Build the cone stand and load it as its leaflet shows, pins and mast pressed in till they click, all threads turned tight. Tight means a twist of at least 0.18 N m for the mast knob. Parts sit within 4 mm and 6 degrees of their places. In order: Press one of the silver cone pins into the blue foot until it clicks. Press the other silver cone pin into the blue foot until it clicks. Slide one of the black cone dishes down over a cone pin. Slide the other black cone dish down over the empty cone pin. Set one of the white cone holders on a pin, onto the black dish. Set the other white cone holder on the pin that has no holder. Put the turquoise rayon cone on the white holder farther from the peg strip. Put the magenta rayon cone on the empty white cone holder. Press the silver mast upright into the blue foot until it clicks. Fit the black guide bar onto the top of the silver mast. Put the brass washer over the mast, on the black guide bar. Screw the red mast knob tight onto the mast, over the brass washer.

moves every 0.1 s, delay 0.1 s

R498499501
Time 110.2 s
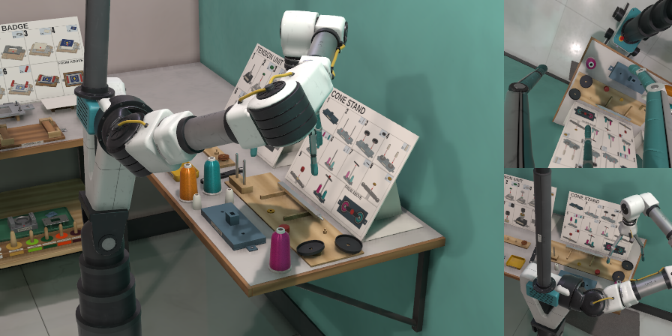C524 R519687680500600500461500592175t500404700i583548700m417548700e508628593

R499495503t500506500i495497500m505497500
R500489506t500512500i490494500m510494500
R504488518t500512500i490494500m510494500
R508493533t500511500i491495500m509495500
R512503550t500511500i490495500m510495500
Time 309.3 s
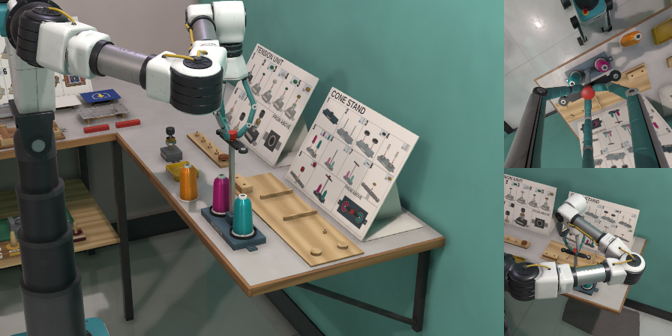C524 R481692724500600500552500586022t500483699i515509699m485509699e467629634

R499499500500581500500
R499499500500581500500e498501497
R498499500500581500500
R498499500500581500500
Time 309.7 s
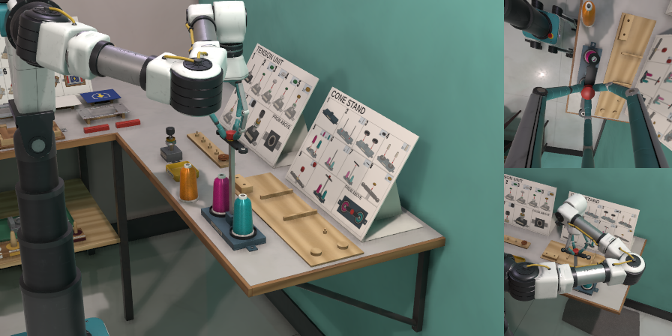C524 R481692724500600500600500501022t500483699i515508699m485509699e466630634

R498499500500581500500
R498499500500581500500e498500496
R499499500500568499500
R498498500500544499500
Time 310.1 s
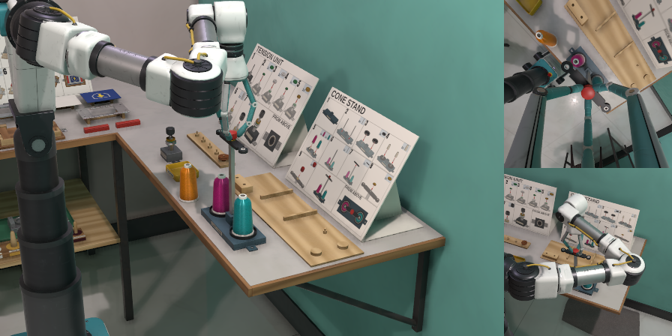C524 R481692724499600500563500423022t500483699i515509699m485509699e466631634

hold
R498499501500508500500
hold
Rm517490493
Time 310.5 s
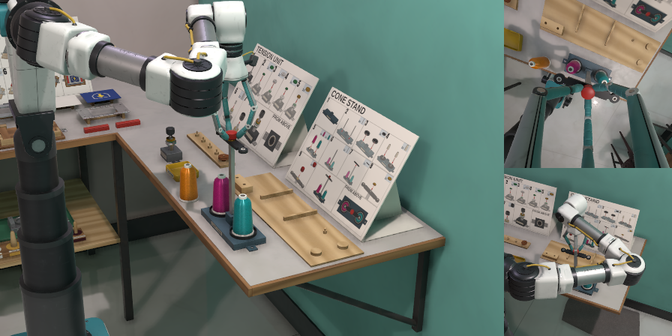C524 R481692724500600500530500405022t500483699i515508699m485509699e466630634

hold
R499498500500499500500t500510497i487493495m513492495
R499498500500495500500t500503499i496498499m504497499
R499498500500487500500t500499500i501500500m499500500
R498499501500468500500t500499500i501501500m499501500
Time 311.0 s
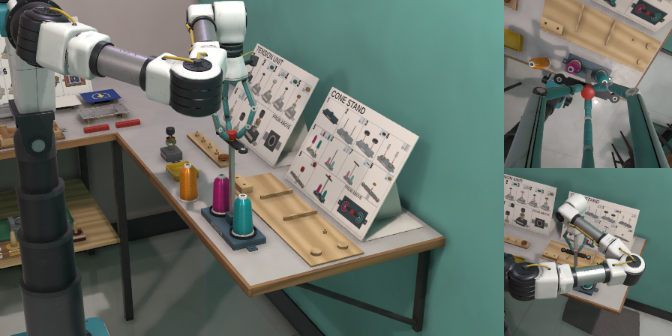C524 R481692724500600500531500405022t500482699i515509699m485509699e466630634

R498499501500449500500t500499500i501501500m499501500
R498499501500435500500t500498500i502501500m498502500
R499499501500428500500t500496500i503501500m497502500e499497497
R499499501500426500500t500497500
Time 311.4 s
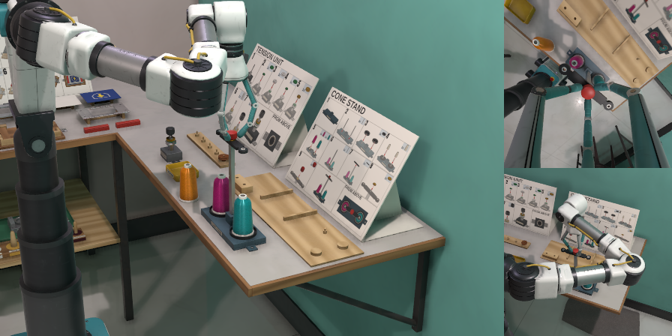C524 R481692724500600500570500428027t500480699i517511699m482510700e466630634

R499498500500425499500i502501500
R498499500500425500500
R498499500500425500500t500499500
R498499501500425500500e499497498
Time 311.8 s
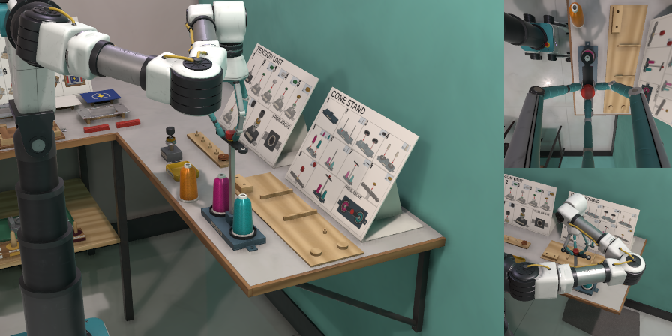C524 R481692723500600500600500503033t500477699i520512700m480512700e466630634

R499499501500425500500
R499499501500425500500m499500500
R499498501500425500500
R498498501500425499500
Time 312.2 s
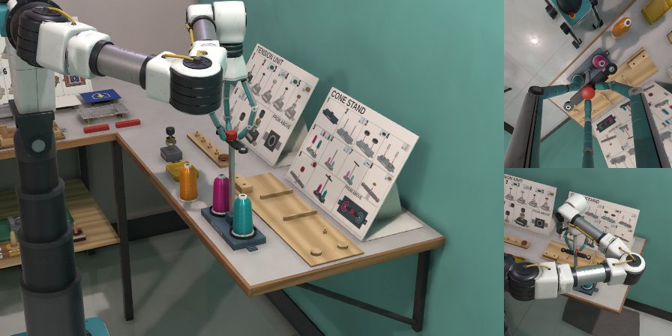C524 R481692723500600500565500576034t500476699i520512700m480512700e466629634

R498499501500425499500e498497496
R498499501500424499500
R499499500499424500500
R499499500499425500500
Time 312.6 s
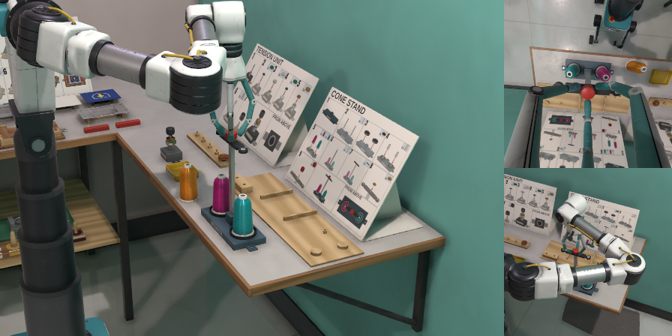C524 R481692724501600500488500599034t500476699i520512700m479512700e466629634

R499499501499425500500
R498499501500425500500
R498499501500425500500e498498495
R498499500500425500500
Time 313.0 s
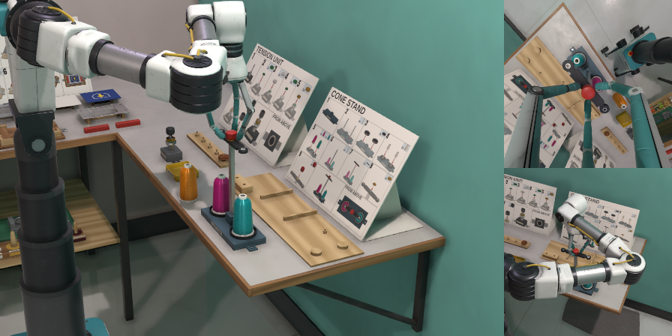C524 R481692724500600500418500557034t500476699i520512700m479512700e466629634

R499498500500425499500
R499499501500425500500
R499499501500425500500
R498499501500425500500e499497497
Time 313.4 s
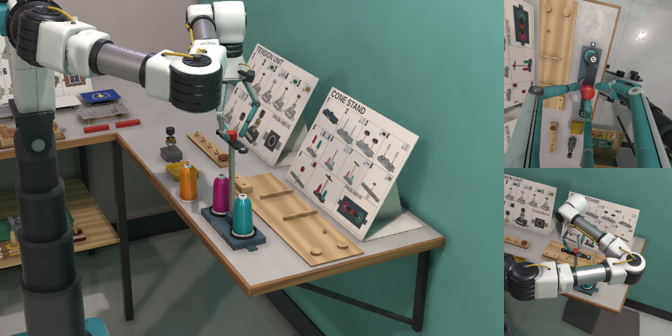C524 R481692723500600500401500488034t500476699i520512700m479512700e466628634

R498499501500424500500
R498498500500424499500
R499498501500428499500
R499498501500448500500
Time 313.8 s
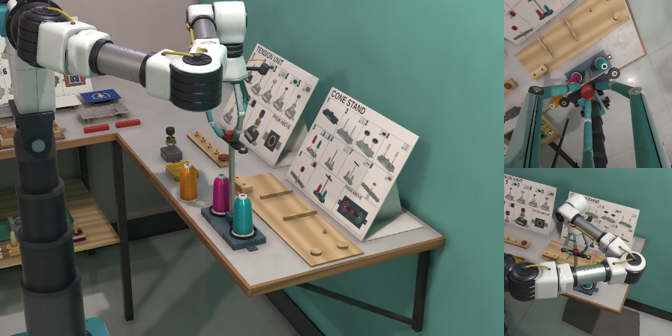C524 R481692723500600500451500413034t500476699i520512700m479512700e466627634

R499499501500471500500
R499499501500488500500
hold
hold
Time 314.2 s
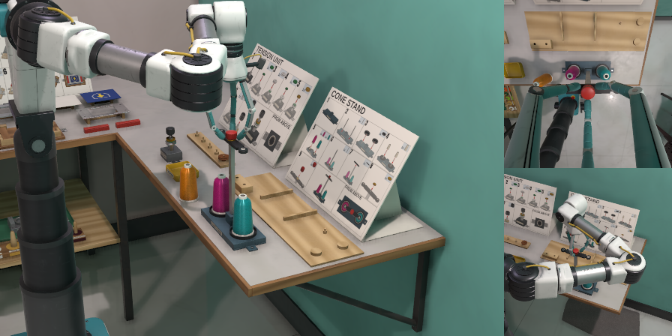C524 R481692724500600500494500400034t500476699i520512700m479512700e467628634

hold
hold
R498499500500505500500t500505500i496497500m505498500
R498499500500513500500
R498499500500532500500t500505500i496498500m505498500e498498496
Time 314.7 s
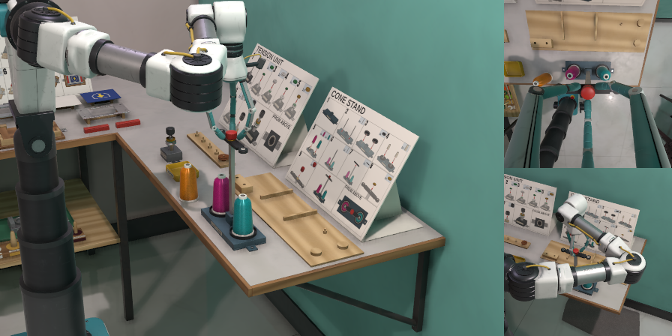C524 R481692724500600500494500400032t500477699i519511700m480511700e466628634

R498499501500551500500t500505500i495498500m504497500
R499499501500565500500t500499500i495498500m504497500
R499499501500572500500t500504499i494497498m506496498
R499499501500574500500t500513496i484492494m515491494
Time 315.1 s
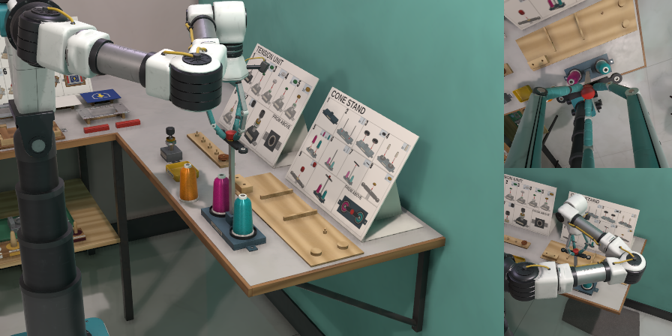C524 R481692724500600500450500413024t500481700i516509700m484510700e466627634

R499499501500575500500t500521493i476487489m524485489e498500496
R499499501500575500500t500521492i474486488m525483488
R498499500500576500500
R498498501500576500500t500519493
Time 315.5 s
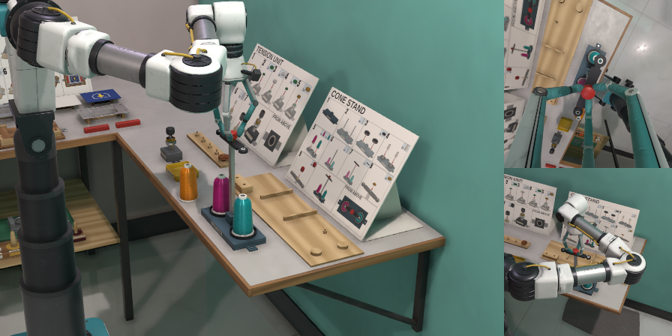C524 R481692724500600501403500478021t500483699i515508699m486510700e466628633

R498498501500575500500
R498498501500575500500e499499498
R498498501500575500500
R499498501500575500500
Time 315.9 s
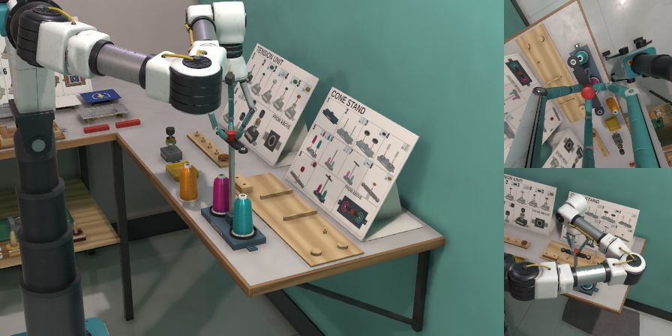C524 R481692724500600501418500557021t500483699i515508699m486510699e466629634

R499498501500576500500
R499499501500576500500
R498498500500576500500
R498498500500575500500i473488488m524482488e499499499
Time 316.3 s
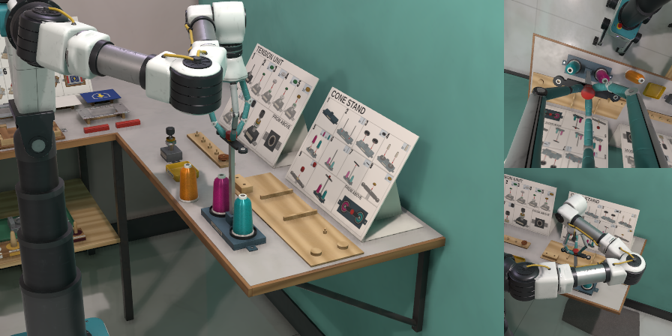C524 R481692724500600500488500599021t500483699i515508699m486510699e466629634

R498498500500575500500
R499498501500575500500
R499499501500576500500
R499499501500576500500i471490488m522479488
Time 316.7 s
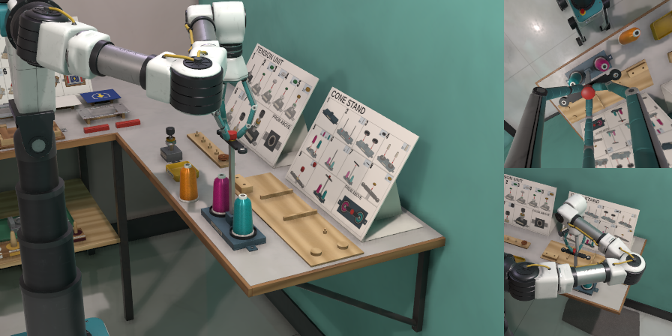C524 R481692723500600500557500582021t500483699i516507699m487511699e466629634

R499498500500573500500i470495489m519475489e498501496
R499498501500560500500i469498489m516472489
R499499501500489500500i468500489m515471489
Ri468500489m513469489
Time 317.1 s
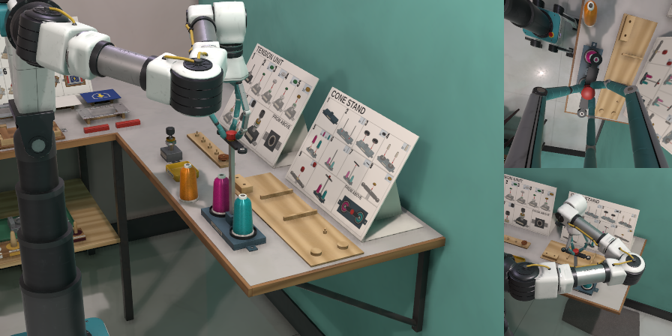C524 R481692724500600500600500507021t500483699i517502699m491515699e467630634

Ri467501489
R498499500
Ri473493489m522477488
R499499499500500500500i476490490m524481488
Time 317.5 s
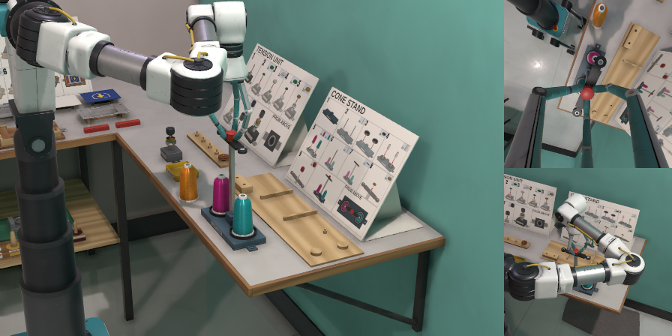C524 R481692724500600500595500531021t500483699i512509699m483506699e467630635

R499499499500507500500
R499499499500514500500i476489490m525482488
R499499499500519500500
R499499499500522500500
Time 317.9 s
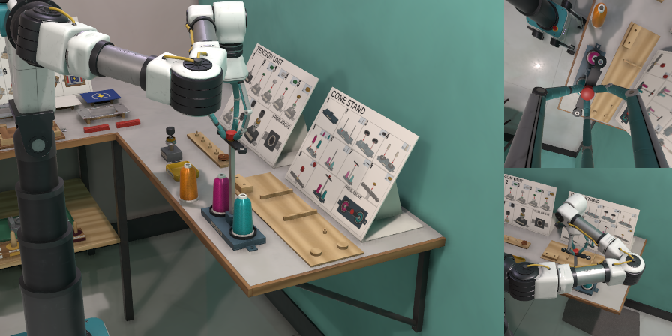C524 R481692724500600500596500529021t500483699i513509699m483507699e466630634

R499499500499522500500
R499499500499523500500
R499499500500522500500
R499499500500522499500i471494489m520477489
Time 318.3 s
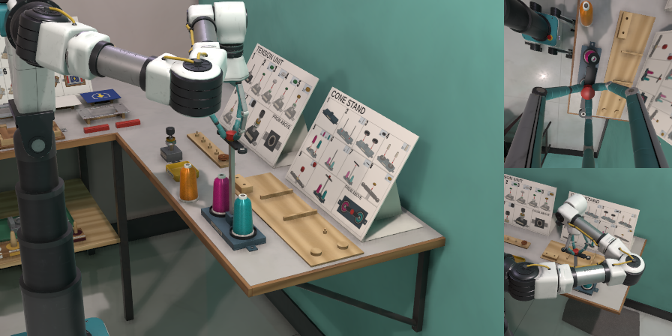C524 R481692724500600499600500506021t500483699i516506699m487510699e466631634

R499499501500522499500
R499499501500522499500i469496489m518475489
R499499501500518500500
R499499500500495500500
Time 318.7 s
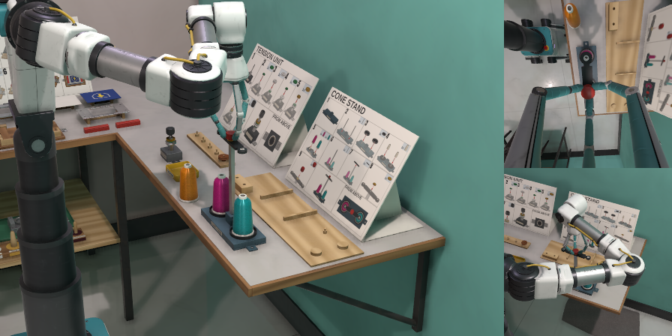C524 R481692723500600500598500482021t500482699i516505699m488511699e466631634

Ri470499489m518473488
hold
hold
Ri471499490m519472488
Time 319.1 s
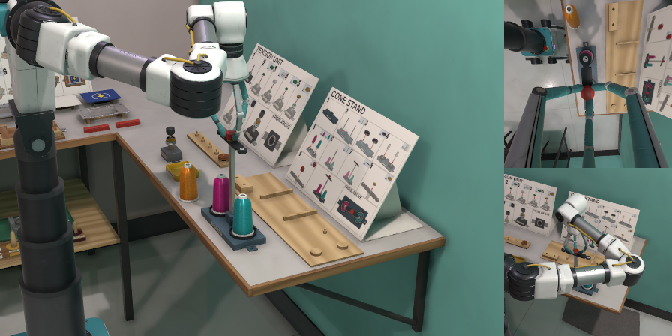C524 R481692724500600500599500486021t500483699i514506698m486511699e466631634

R498499499500503500500
R498499499500509500500
R499499499500515500500
R499499499499519500500
